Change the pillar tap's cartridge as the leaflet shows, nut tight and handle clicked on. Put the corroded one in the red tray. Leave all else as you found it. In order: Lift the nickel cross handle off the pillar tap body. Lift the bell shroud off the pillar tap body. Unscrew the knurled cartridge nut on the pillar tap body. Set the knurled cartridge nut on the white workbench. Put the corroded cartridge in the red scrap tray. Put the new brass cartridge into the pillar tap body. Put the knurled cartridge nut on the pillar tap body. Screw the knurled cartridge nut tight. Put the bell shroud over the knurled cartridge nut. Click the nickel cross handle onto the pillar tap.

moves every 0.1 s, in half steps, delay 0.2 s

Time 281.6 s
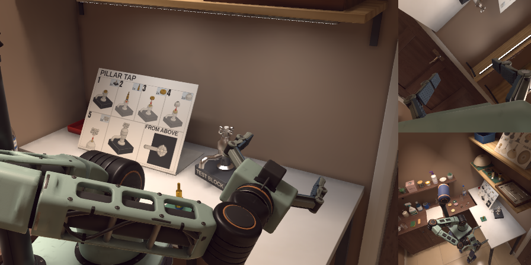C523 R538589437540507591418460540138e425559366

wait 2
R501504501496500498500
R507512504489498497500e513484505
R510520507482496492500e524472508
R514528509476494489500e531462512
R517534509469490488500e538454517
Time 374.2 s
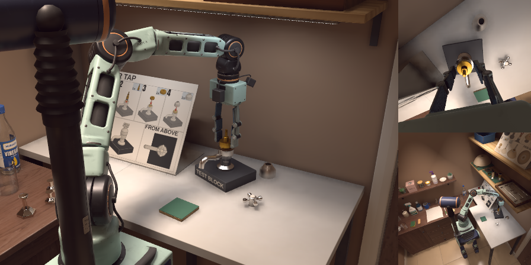C523 R521636568500600500577500437053e446560523

R500498500501392498500e513484480
R498500499500392500500
R500500500498394499500
R502500501500394500500
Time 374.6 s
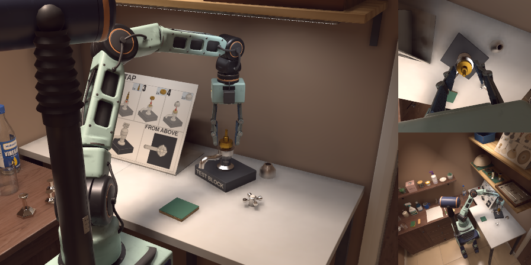C523 R520636568500600500599500514053e450555517

R500500500500392500500
R500500500501392498500
R498500499500410500500e510492487
R498504499500440500500
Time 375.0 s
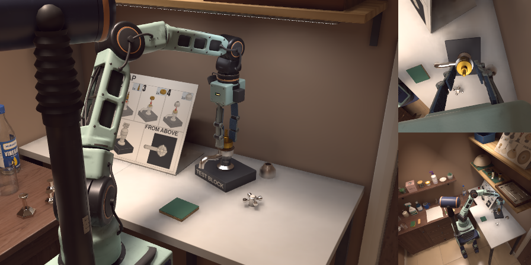C523 R521636568500600500558500582053e454553513

R500506500500468500500
R500502500
hold
hold
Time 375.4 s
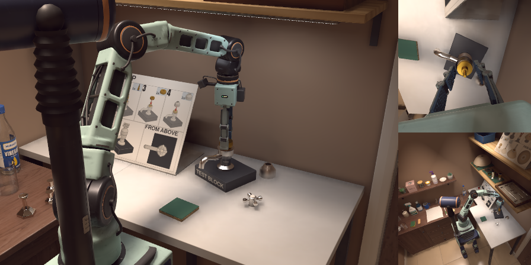C523 R520637568500600500521500598053e456551511

R500500500500500500460
R500500500500500500460
R500500500500500500460
R500500500500500500460
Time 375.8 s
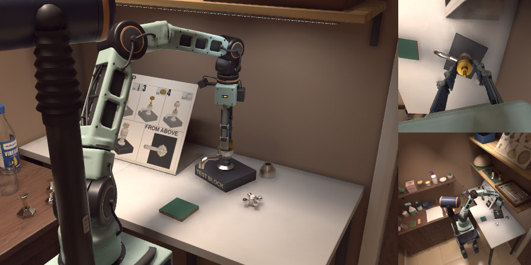C523 R520637568500600500521500598045e456551511

R500500500500500500490
R500500500500500500490
R500500500500526500490
R500500500500570500500
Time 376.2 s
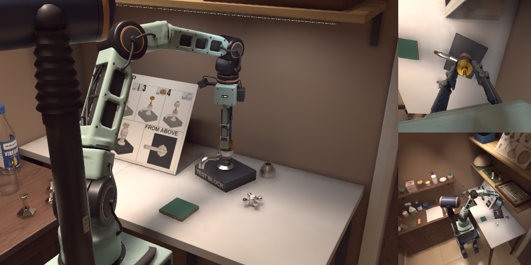C523 R520637568500600500521500598042e456551511

R500500500500598500500
R500500500500604500500e481512522
R500500500500608500500
R500500500500610500500
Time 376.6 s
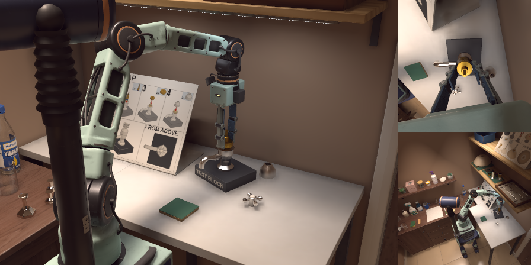C523 R520637568500600500569500573042e454552513

R500500500500610500500
R500500500500608500500e480518523
R500500500500608500500
R500500500500610500500
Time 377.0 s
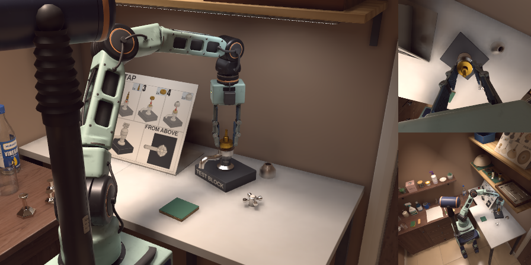C523 R520637568500600500600500499042e450555517

R500500500500608500500
R500500500500608500500e484522525
R500500500502608501500
R500500500502608501500
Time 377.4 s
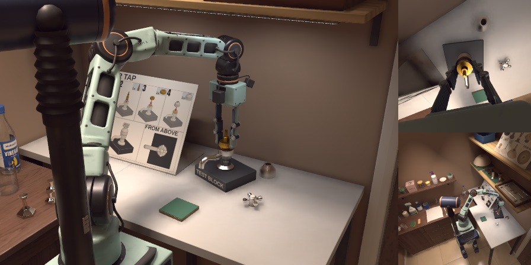C523 R520637568500600500566500425042e446559522

R500500500500608500500e485526526
R500500500500608500500
R500500500502608501500
R500498500500606500500e489530524
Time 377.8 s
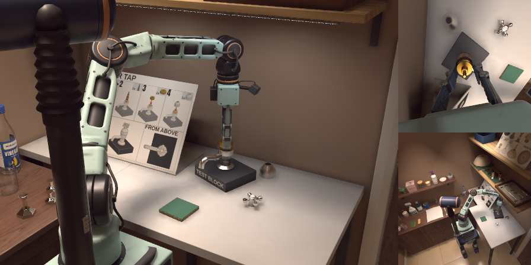C523 R520637568500600500490500401042e443565528

R500498500500608500500
R499498502501610498500
R499498502500610500500e491530520
R499498502500608500500
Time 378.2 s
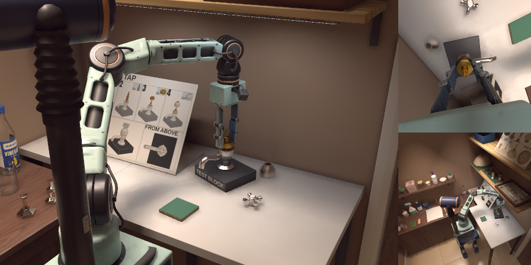C523 R520637568499600500420500440042e441571533

R499498502500606500500
R499498502500606500500e496530519
R499498502500610500500
R499498502500608500500
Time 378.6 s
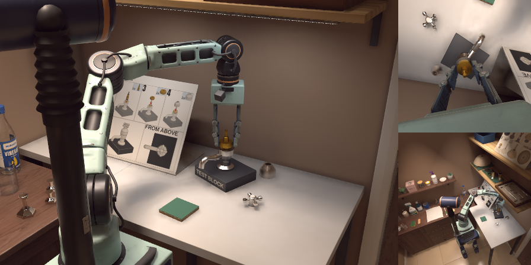C523 R520637568500600500402500518042e439576537

R499500502500590500500e499524513
R499500502500558500500
R499500502500530500500
R499500502500512500500
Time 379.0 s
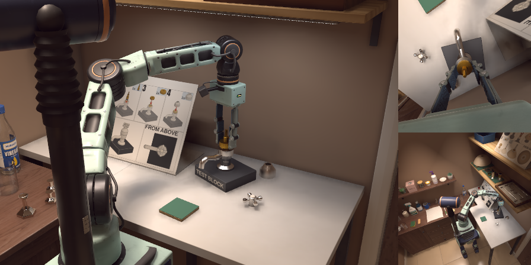C523 R520637568500600500438500579042e439583540

hold
hold
R499500502500498500511
hold
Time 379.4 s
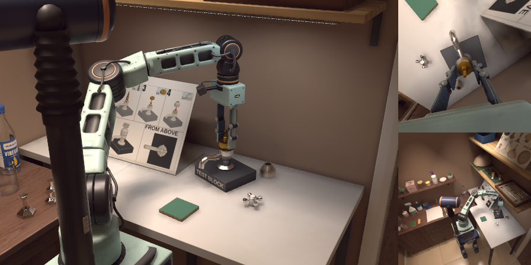C523 R520637568500600500446500584042e439584541

hold
R501502498
R501502498500476500500
R501500498500432500500e499486493
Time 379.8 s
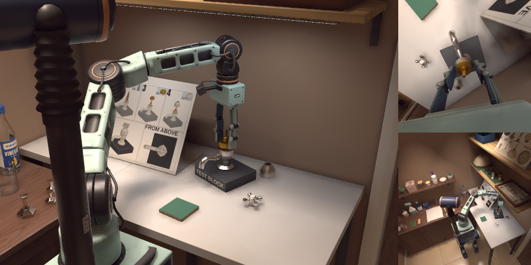C523 R520637568500600500445500584053e439583541

R501498498500402500500
R500500500500394500500
R500500500500392500500e500474484
R500500500500392500500
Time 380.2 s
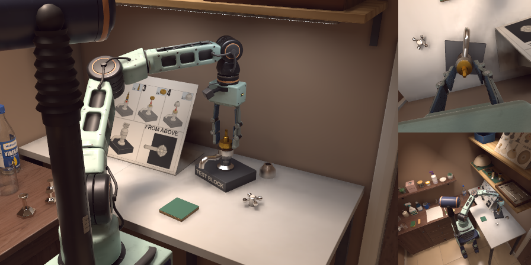C523 R520638568500600500410500543053e439580539

R500500500501392498500
R500498500501390498500e501474482
R500498500500390500500
R502500501498392499500
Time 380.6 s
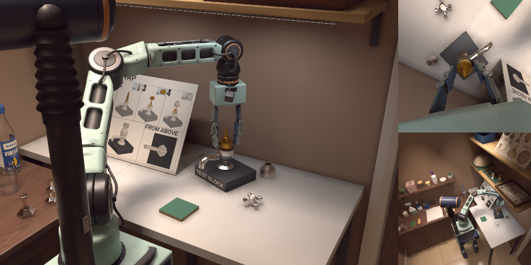C523 R520638568500600500407500463053e440574535

R501500498500394500500e507474479
R497500501500394500500
R500500500500392500500
R500498500500392500500e510474478
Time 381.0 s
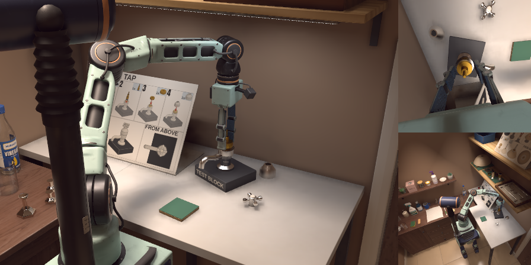C523 R520638568500600500464500407053e441568531

R500498500500392500500
R500500500500392500500
R500500500501392498500
R500500500501392498500e512482479
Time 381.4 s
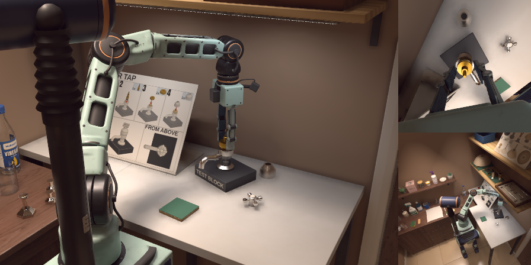C523 R520637568500600500545500411053e444562526

R500500500500392500500
R502500501500392500500
R500498500500394500500
R498500499498392499500
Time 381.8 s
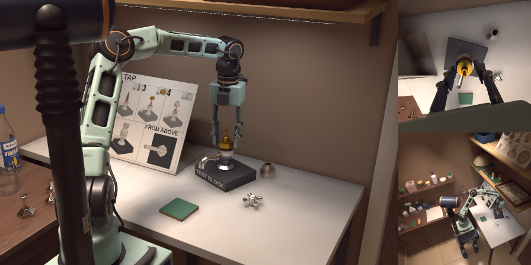C523 R521638568500600500596500472053e448558520

R500500500501394498500e512488482
R500500500500390500500
R500500500500392500500
R502500501500392500500
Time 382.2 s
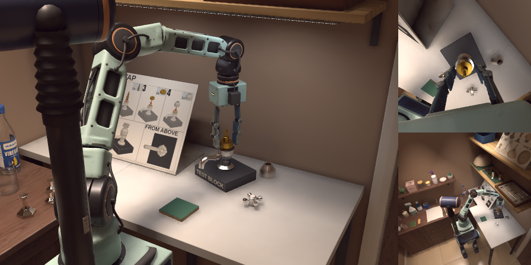C523 R520638568500600500586500552053e451554516

R500498500500412500500
R500500500500440500500
R500500500501470498500
hold
